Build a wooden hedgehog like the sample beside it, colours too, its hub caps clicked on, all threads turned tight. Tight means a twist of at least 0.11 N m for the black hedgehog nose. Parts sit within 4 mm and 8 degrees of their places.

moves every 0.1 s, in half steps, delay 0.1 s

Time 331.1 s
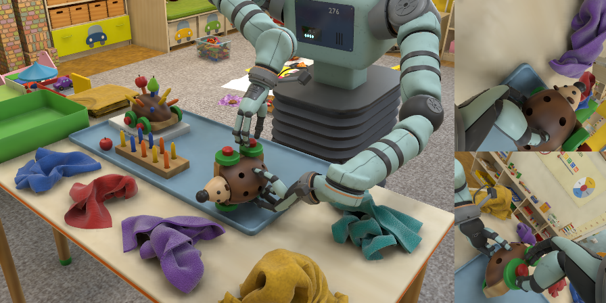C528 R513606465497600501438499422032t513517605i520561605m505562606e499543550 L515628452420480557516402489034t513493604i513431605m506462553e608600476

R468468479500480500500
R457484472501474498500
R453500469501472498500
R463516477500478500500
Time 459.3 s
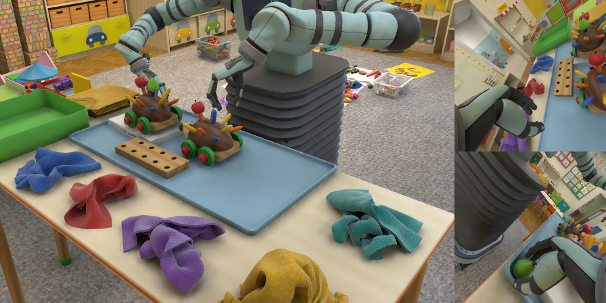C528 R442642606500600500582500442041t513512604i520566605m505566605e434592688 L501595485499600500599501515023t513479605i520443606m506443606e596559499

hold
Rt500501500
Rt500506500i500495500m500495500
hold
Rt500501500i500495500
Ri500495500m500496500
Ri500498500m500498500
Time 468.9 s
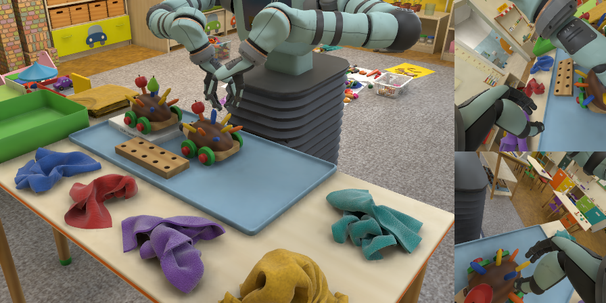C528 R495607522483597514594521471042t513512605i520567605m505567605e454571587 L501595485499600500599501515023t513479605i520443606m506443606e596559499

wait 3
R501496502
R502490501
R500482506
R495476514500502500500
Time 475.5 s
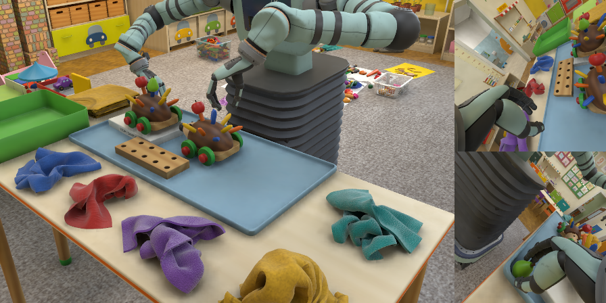C528 R441642606500600500581500442027t513517604i520558604m505555604e433590688 L501595485500600500599500515023t513479605i520443606m506443606e596559499

R515452479501496502500
R524436465502496501500t500503500i500497500
R531422453503496503500t499499501i500501501m500503501
R539414444503494503500t500500501i500502501m500502501
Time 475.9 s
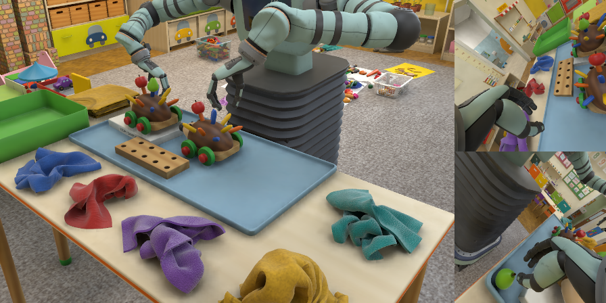C528 R445631601499600501582502444019t513523603i520556604m505554604e429586684 L501595485500600500599500515023t513479605i520443606m506443606e596559499

R545410436505492503500t500504499i500499500m500499500
R543416437505494503500t499500500i500500501m500501500
R527450462t500499500
Ri500501500
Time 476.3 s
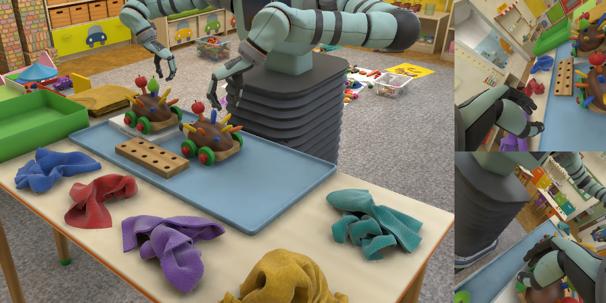C528 R453612588495600505585507448018t513524604i520556605m505555605e421579666 L501595485500600500599500515023t513479605i520443606m506443606e596559499

hold
R501502504500500500500
hold
R501502502t500497500i500503500m500503500
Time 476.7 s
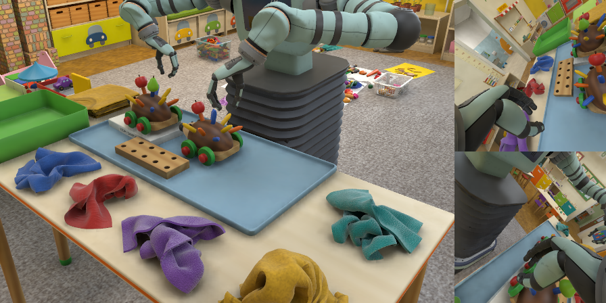C528 R454610586495600505585507448022t513522604i520557605m505557605e420578664 L501595485499600500599501515023t513479605i520443606m506443606e596559499

R496504509t500491500i500508500m500509500
R489506520498502499500t500491500i500509500m500509500
R477516539495504497500i500506500
R466526559495506497500
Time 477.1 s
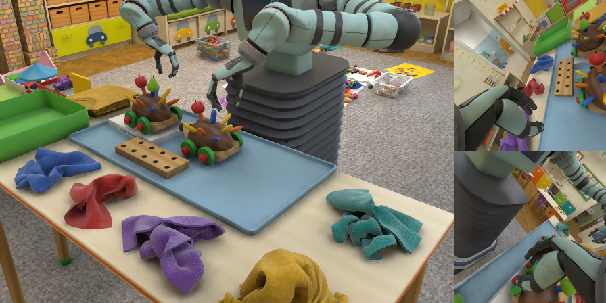C528 R453611588496600505585506447035t513516604i520563605m505564605e421578667 L501595485499600500599501515023t513479605i520443606m506443606e596559499

R459538571495506497500
R459550571497506495500
R467552556497504497500
R477548539498504499500
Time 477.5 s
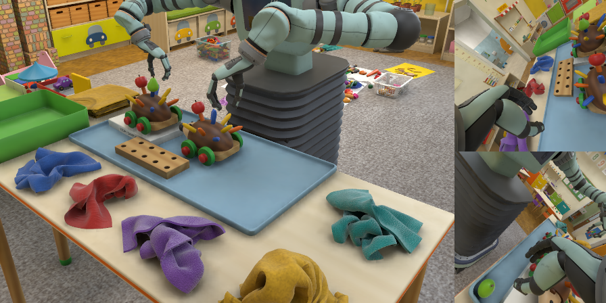C528 R445618602499600501582501443040t513513604i520566605m505566605e426576685 L501595485499600500599501515023t513479605i520443606m506443606e596559499

R489538521
R498526507
R502514501
hold
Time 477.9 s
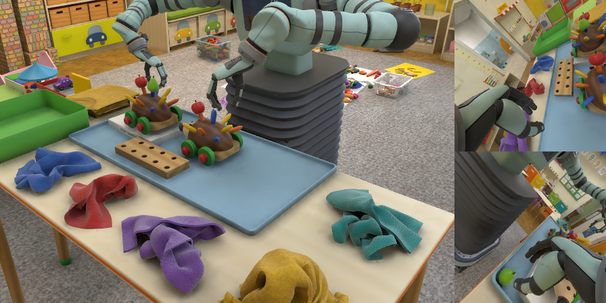C528 R441627607500600500581499442040t513513604i520566605m505566605e430578690 L501595485500600500599500515023t513479605i520443606m506443606e596559499

hold
hold
hold
R502512499
R502524499
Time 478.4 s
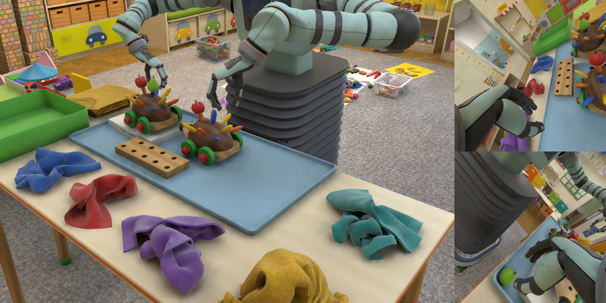C528 R442627607500600500581500442040t513513604i520566605m505566605e430578690 L501595485500600500599500515023t513479605i520443606m506443606e596559499

R502538499
R502550499
R502552499
R502546499e510536491
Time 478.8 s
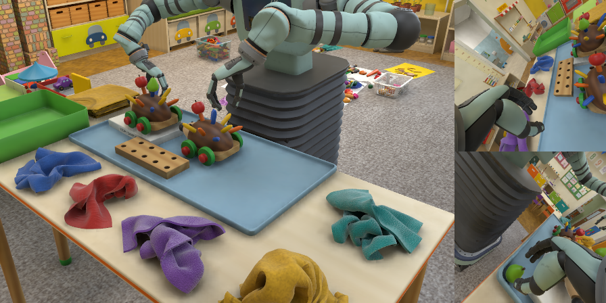C528 R442636607500600500581500442040t513513604i520566605m505566605e431584689 L501595485500600500599500515023t513479605i520443606m506443606e596559499

R500534500
R501522502
R502510501501498502500
hold
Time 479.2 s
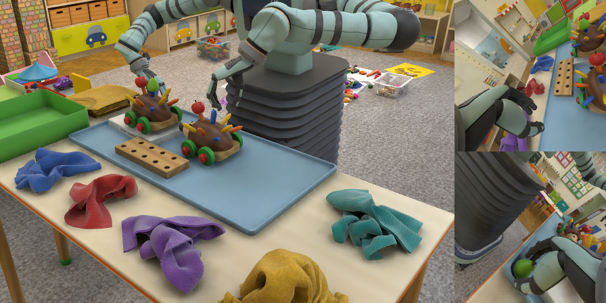C528 R442642606500600500581500442040t513513604i520566605m505566605e433590689 L501595485500600500599500515023t513479605i520443606m506443606e596559499

R502502501500500500500
hold
Rt500503500i500497500m500498500
Rt500505500i500495500m500496500
Rm500495500
Rt500500501i500495500m500496500
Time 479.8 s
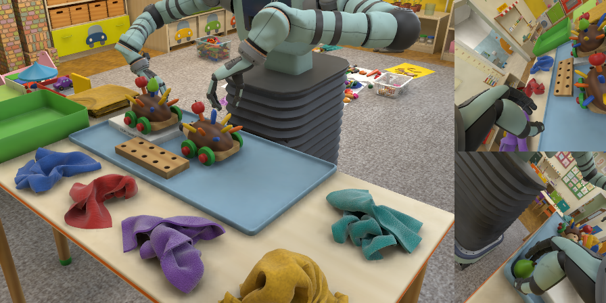C528 R442642606500600500582500442037t513514604i520563605m505564605e433590688 L501595485500600500599500515023t513479605i520443606m506443606e596559499

Rt500499500i500495500m500496500
Rm500496500
Rt500504500i500499500m500499500
Rt500509499i500499499m500498499
